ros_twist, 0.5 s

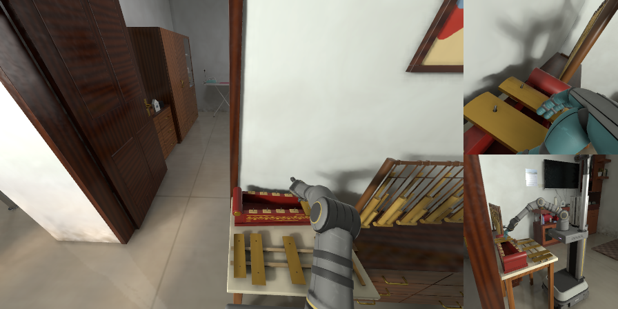R 620 -223 141, 36 0 -93, 0 -100 0, 58, tips 13 5 105, 18 73 105, 4 78 105. Base. Camera 30 162 817, 84 4 -55, 4 -100 0

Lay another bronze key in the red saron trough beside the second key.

twist: {linear: {x: -0.130, y: 0.191, z: 0.020}, angular: {x: 0.00, y: -0.16, z: 0.02}}
gripper: {position: 0.055}
thumb: {thumb_x: 0.000, thumb_y: 0.002, thumb_z: 0.000}
index: {index_x: 0.000, index_y: 0.000, index_z: 0.000}
middle: {middle_x: -0.002, middle_y: -0.006, middle_z: 0.000}
cmd_vel: {linear: {x: 0.000, y: 0.000}, angular: {z: 0.000}}
